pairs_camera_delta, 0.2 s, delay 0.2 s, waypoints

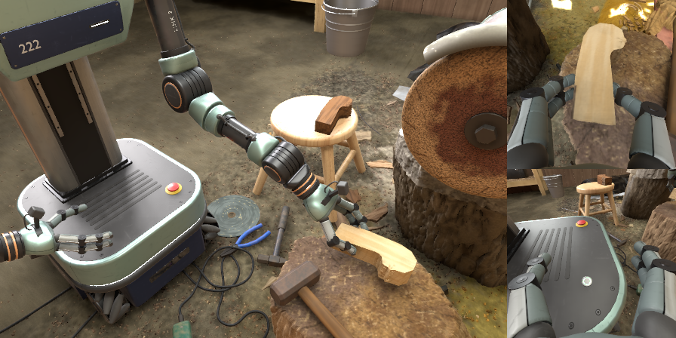R -378 128 861, 71 -18 68, 67 45 -59, 122, tips 0 -70 145, 12 69 147, -12 69 147. L 227 153 817, 70 71 10, -49 57 -65, 45, tips 0 34 145, 12 -29 147, -12 -28 146. Camera 950, -5 -77 -64

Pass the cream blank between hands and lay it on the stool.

R: position x=+0 y=+1 z=+0 rotation rx=-0.3 ry=+0.6 rz=+0.6 index index_x=+0 index_y=+0 index_z=+0 middle middle_x=+0 middle_y=+0 middle_z=+0 | L: position x=-74 y=-48 z=+1 rotation rx=+0.2 ry=+11.6 rz=+9.5 grip=-14 thumb thumb_x=+0 thumb_y=-25 thumb_z=-8 index index_x=+0 index_y=+20 index_z=-5 middle middle_x=+0 middle_y=+20 middle_z=-5
